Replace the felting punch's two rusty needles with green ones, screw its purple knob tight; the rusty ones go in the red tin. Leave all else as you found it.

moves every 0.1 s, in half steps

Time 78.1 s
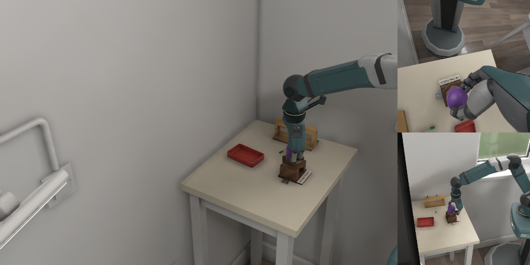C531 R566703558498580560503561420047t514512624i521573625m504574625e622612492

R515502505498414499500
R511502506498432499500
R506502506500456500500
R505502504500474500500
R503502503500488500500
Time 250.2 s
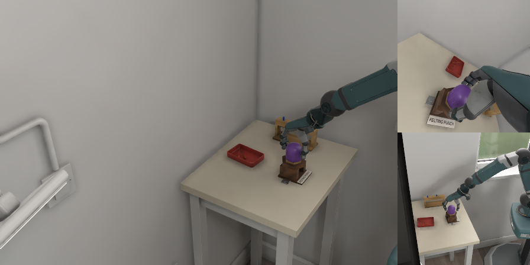C531 R565705561496600497441500581066t515506624i521588625m504587625e635606484

R508444501499506504500t500486500i500513500m500514500
R514438502496512507500t500484499i500513500m500516501
R522436505494520511500m500515500
R525438506494524513500i500507499
R528444505494524513500
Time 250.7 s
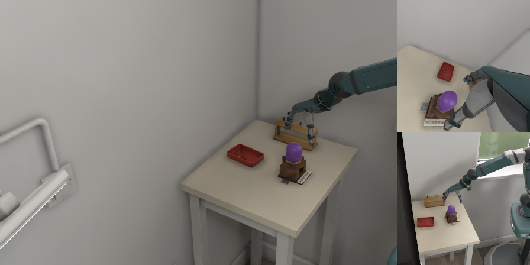C531 R569689561487599495453499588096t515489623i521604625m504606625e643603476

R526450504492524512500
R522458503494520511500
R516468503496514507500
R508484503497508503500
hold
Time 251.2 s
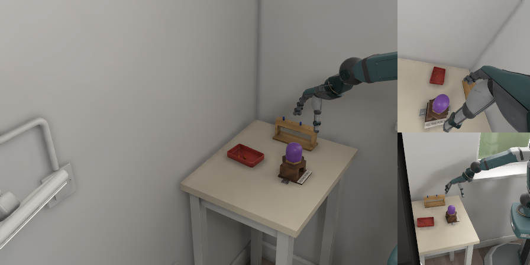C531 R573679562478597493468500595096t515488623i521604625m504607625e647602471

R502500501
hold
hold
hold
hold
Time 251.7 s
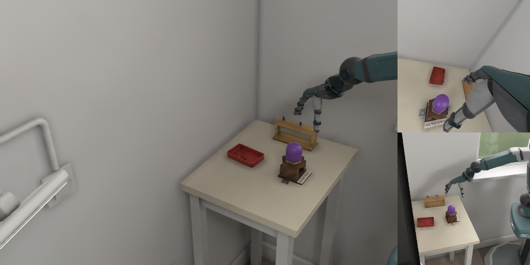C531 R574679562478597493468500595096t515488623i521604625m504607625e647602471

hold
hold
hold
hold
hold
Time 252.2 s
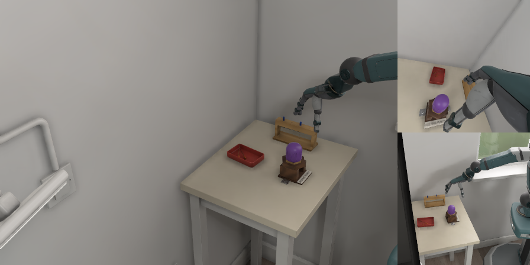C531 R574679562478597493468500595096t515488623i521604625m504607625e647602471

hold
hold
hold
hold
hold
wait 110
done
